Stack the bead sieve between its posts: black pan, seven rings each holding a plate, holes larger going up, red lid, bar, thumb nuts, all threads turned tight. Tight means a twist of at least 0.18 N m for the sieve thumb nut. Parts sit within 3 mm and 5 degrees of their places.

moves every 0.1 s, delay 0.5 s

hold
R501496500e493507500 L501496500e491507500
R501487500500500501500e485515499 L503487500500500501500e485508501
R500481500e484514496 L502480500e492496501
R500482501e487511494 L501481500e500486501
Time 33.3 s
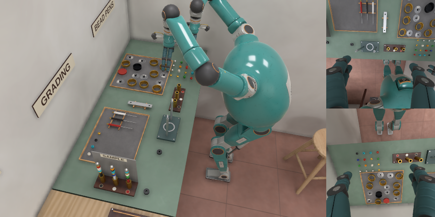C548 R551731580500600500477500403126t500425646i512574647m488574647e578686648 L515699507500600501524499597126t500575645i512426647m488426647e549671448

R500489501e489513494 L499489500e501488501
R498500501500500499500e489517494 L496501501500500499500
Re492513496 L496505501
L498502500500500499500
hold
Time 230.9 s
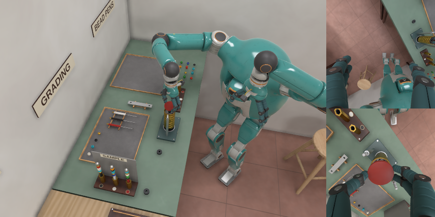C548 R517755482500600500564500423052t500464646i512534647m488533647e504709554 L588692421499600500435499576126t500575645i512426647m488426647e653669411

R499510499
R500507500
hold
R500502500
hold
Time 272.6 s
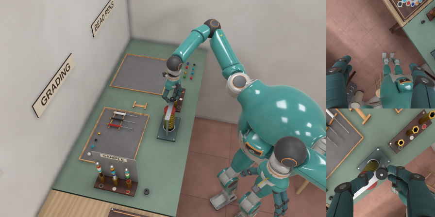C548 R520757495500600500579500561030t500476645i512523646m488524647e568686551 L581692338499600501446499584126t500575645i512426647m488426647e644669319

Rt500531484i500479490m500476489
Rt500524488i500483493m500481492
R501499500500512500500i500483493m500480492
R501499500500532500500t500523489
R500499500500546500500t500525488i500482493m500479492
R500499500500551500500t500528485i500480491m500476490
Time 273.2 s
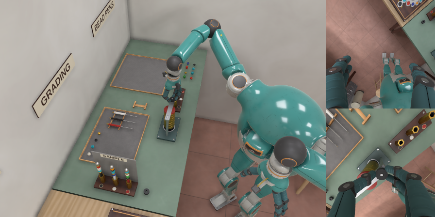C548 R520757495500600500580500561017t500483645i512517646m488518647e568686551 L581692338499600501446499584126t500575645i512426647m488426647e644669319

R500499500500551501500t500530483i500477490m500474488e501499500
R500499500500551501500t500532482i500476489m500472487
R500499500500552501500
R500499499499551501500
R500499499499551501500
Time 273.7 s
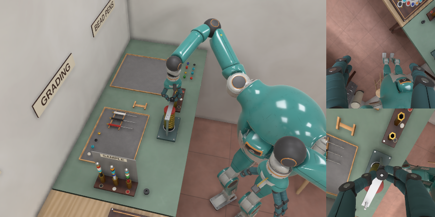C548 R520757495500600500599500515017t500484645i512516646m488518647e568685550 L581692338499600501446499584126t500575645i512426647m488426647e644669319

R500499499500551500500
R499499499500552500500e499499499
R499499499500552501500
R499499499500551501500
R499499499500551501500
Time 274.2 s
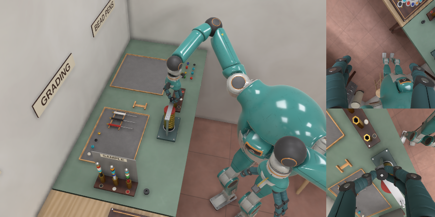C548 R520757496500600500569500427016t500484645i512516646m488518647e569683550 L581692338499600501446499584126t500575645i512426647m488426647e644669319

R498499499500551501500
R498499499500552501500e500497499
R498499499500552501500
R498499499500551501500
R498499500500551501500
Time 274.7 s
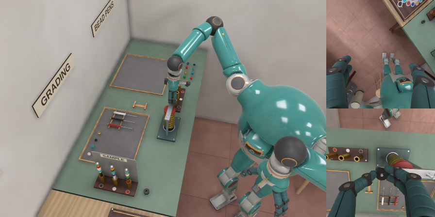C548 R521757496501600500471500404016t500484645i512516646m488518647e570681549 L581692338499600501446499584126t500575645i512426647m488426647e644669319

R498499500500551501500t500531483i500478490m500473488
R498499500500551501500
R498499500500552501500e500496497
R498499500500552500500
R498499501499551500500
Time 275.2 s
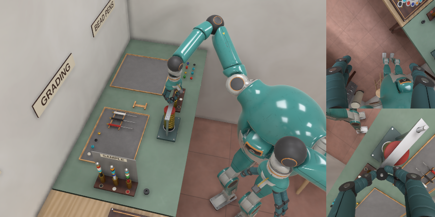C548 R521757495500600500405500470016t500484645i512516646m488518647e570678547 L581692338499600501446499584126t500575645i512426647m488426647e644669319

R499499501500551501500
R499499501500552501500
R499499500500551500500
R499499500500551500500e500493495
R500500500500551501500
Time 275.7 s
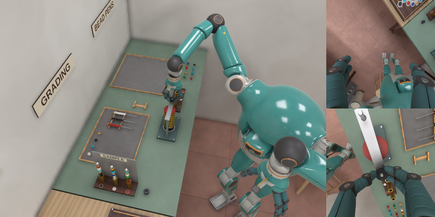C548 R521757494501600500415501553016t500484645i512516646m488518647e570676546 L581692338499600501446499584126t500575645i512426647m488426647e644669319

R500499500500551501500t500525487i500482492m500477490
R500499500500540500500t500521490i500485494m500480492
R501499499500519500500t500525488i500482493m500478491
R501499499500505500500t500528485i500479491m500475489
Rt500531482i500476489m500472487
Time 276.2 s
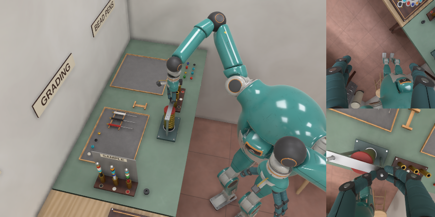C548 R520757495500600500505500600016t500484645i512516646m488518647e571670542 L581691338499600500446499584126t500575645i512426647m488426647e644669319

hold
Rt500516493i500488496m500485495
Rt500499500i500500501m500500501
Rt500498500i500501500m500501500
Rt500498500i500502500m500502500
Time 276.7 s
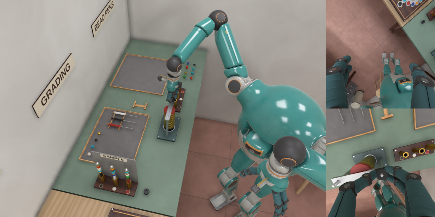C548 R520757495500600500540500591017t500484645i512517646m488519647e571668539 L581692338499600501446499584126t500575645i512426647m488426647e644669319

Rt500497500i500503499m500503499
Ri500503499m500503499
Rt500497500i500503500
Rt500499500i500502500m500501500
R500500501500488500500t500498500
R500500501500466500500
R501500500500451499500t500498500
R501500500500446499500
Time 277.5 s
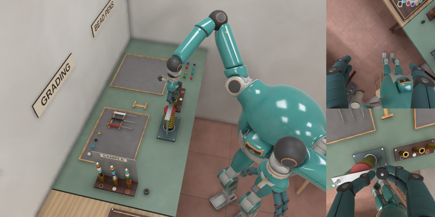C548 R520757495500600500540500592025t500479645i512521646m488523647e571668539 L581692338499600501446499584126t500575645i512426647m488426647e644669319

R501501501500445500500
R501500500500445500500
R501500500500445500500
R500500501500445499500
R500500501501445500500
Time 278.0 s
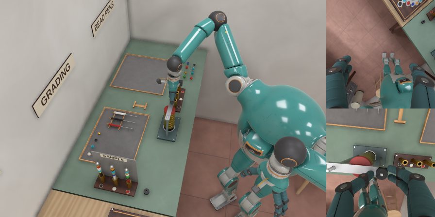C548 R520757495500600500488500599029t500477645i512523646m488524647e571672543 L581692338499600501446499584126t500575645i512426647m488426647e644669319

R500500501501446500500
R500500501500445499500e499509506
R500500501500445499500
R499500501500446500500
R499500501500445500500
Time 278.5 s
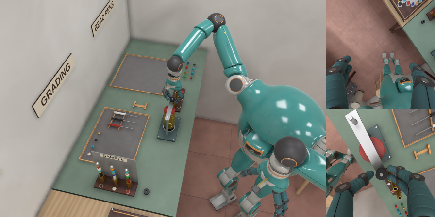C548 R521757495500600500413500549030t500476645i512523646m488524647e571675545 L581692338499600501446499584126t500575645i512426647m488426647e644669319

R500500501501445500500
R500500501501446500500
R499500500500445499500
R499500500500445499500
R499500500500445500500e498508504
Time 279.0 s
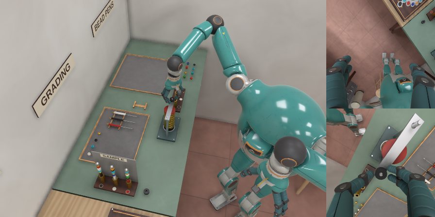C548 R520757495500600500418500443030t500476645i512523646m488524647e570679548 L581692338499600501446499584126t500575645i512426647m488426647e644669319

R499500500500445500500
R499500500501446500500
R500500500501445500500
R500500499500445500500
R500500499500445499500
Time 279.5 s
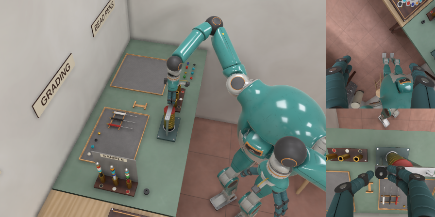C548 R520757495500600500507500400030t500476645i512523646m488524647e570682549 L581692338499600501446499584126t500575645i512426647m488426647e644669319

R500500499501445499500
R499500499500446500500
R500500499500445500500e500505503
R500500500500445500500
R500500500500458500500
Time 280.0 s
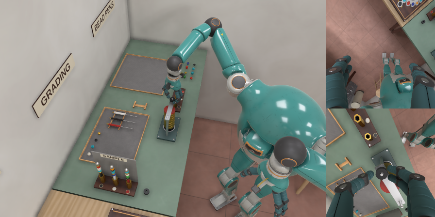C548 R520757495500600500584500446030t500476645i512523646m488524647e569684550 L581692338499600501446499584126t500575645i512426647m488426647e644669319

R500500500500480500500
hold
R500500500500499500500
hold
hold
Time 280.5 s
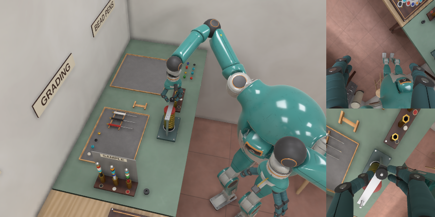C548 R520757495500600500586500551030t500476645i512523646m488524647e568686551 L581692338499600501446499584126t500575645i512426647m488426647e644669319

Rt500504500i500496500m500495500
hold
Rt500504500i500496500m500495500
Rt500504500i500495500m500495500
Rt500504500i500500501m500499500
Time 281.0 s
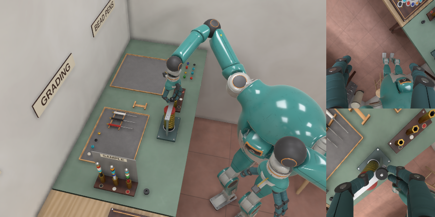C548 R520757495500600500580500560030t500476645i512523646m488524647e568686551 L581692338499600501446499584126t500575645i512426647m488426647e644669319

R500500500t500505499i500496499m500495499
Rt500517492i500486494m500485494
Rt500528485i500476489m500476489
R500500500500513500500t500531482i500475488m500474487
R500499500500534500500i500475489m500474488
R500499501500549500500t500530483
R500499501500554500500e501499500
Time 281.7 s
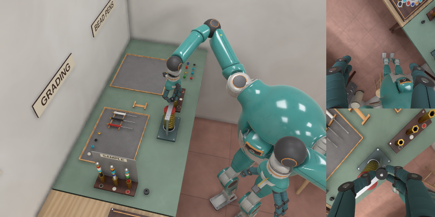C548 R520757495500600500580500560021t500481646i512519647m488519647e568686551 L581692338499600501446499584126t500575645i512426647m488426647e644669319

R500499501500555501500
R500499500500555501500
R500499500500555501500
R500499500500555500500
R500499500499555500500
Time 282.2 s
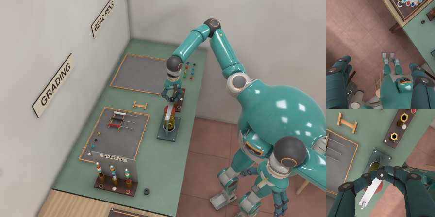C548 R520757495500600500598500521016t500484644i512516646m488517646e568685550 L581692338499600501446499584126t500575645i512426647m488426647e644669319

R500499500500555501500e502498500
R500499499500555501500
R500499499500555501500
R499499499500555501500
R499499499500555501500
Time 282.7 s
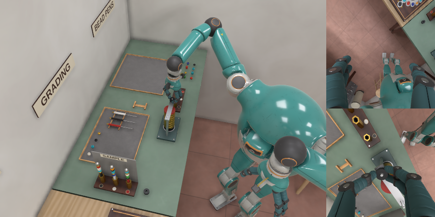C548 R520758496501600500560500420016t500484644i512516646m488517646e569683550 L581691338499600501446499584126t500575645i512426647m488426647e644669319

R499499499500555501500
R499499499499555501500e501497499
R499499499499555500500
R499499499500555500500
R499499499500555500500
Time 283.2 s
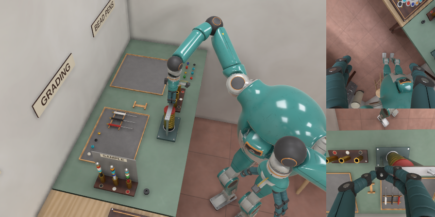C548 R521758496500600500472500404016t500483644i512516646m488516646e570681549 L581692338499600501446499584126t500575645i512426647m488426647e644669319

R498499499500555501500
R498499499500555501500
R499499500500555501500e501495496
R499499500500556501500
R498499500500555500500
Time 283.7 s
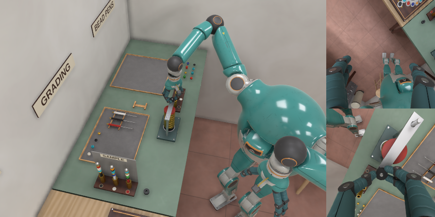C548 R521758495501600500404501474016t500483644i512516646m488516646e570678547 L581692338499600501446499584126t500575645i512426647m488426647e644669319

R498499500500555500500
R499499500500555501500
R499499500500554501500
R499499500499555500500e502492493
R499499500499543500500
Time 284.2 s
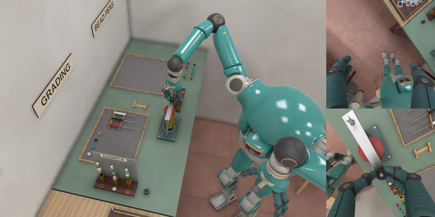C548 R521758495500600500435500576016t500483644i512516646m488516646e571674544 L581692338499600501446499584126t500575645i512426647m488426647e644669319

R500499499500520500500
hold
hold
R500499499500500500500t500523488i500481492m500480492
Rt500508497i500493498m500493498
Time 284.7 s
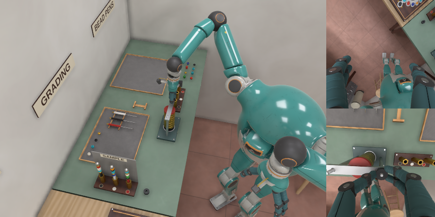C548 R520758495500600500522500597016t500484644i512516646m488517646e571670541 L581692338499600501446499584126t500575645i512426647m488426647e644669319

Rt500499500i500501500m500501500
Rt500498500i500502500m500502500
Rt500497500i500502500m500502500
Rt500497500i500502500m500502500
Rt500498500i500501499m500502499
Ri500501499
hold
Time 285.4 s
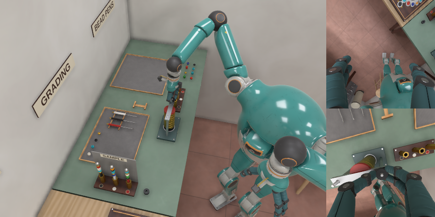C548 R520757495500600500540500592020t500482645i512519647m488519647e571669540 L581692338499600501446499584126t500575645i512426647m488426647e644669319

hold
R501500500500496500500
R501500500500478500500
R501500501500459500500
R500500501500450500500t500499500
R500500501500448500500t500498501i500501501m500501501
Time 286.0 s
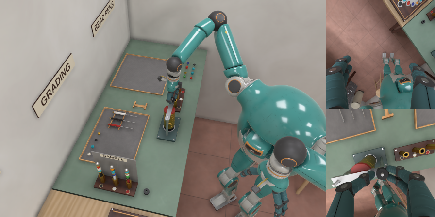C548 R520757495500600500539500592025t500479644i512522646m488522646e571669540 L581692338499600501446499584126t500575645i512426647m488426647e644669319

R501500500500448500500t500497501
R501500500500448500500
R501500501501448499500i500501500
R500500501501448500500
R500500501500447500500
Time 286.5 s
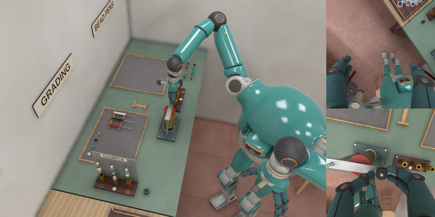C548 R520757495500600500480500598026t500479644i512522646m488522646e571673543 L581692338499600501446499584126t500575645i512426647m488426647e644669319

R500500501500448499500
R500500501500448499500
R500500501500448500500
R500500501500448500500
R499500500501448500500e497508505
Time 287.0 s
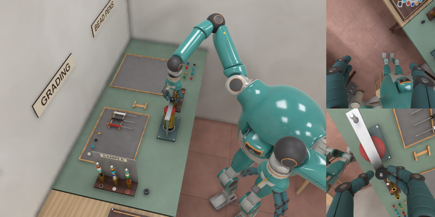C548 R521757495500600500411500546030t500476645i512523647m488523647e571676545 L581692338499600501446499584126t500575645i512426647m488426647e644669319

R499500500501448500500
R500500501500448499500
R499500501500447499500
R499500500500447500500
R499500500500447500500
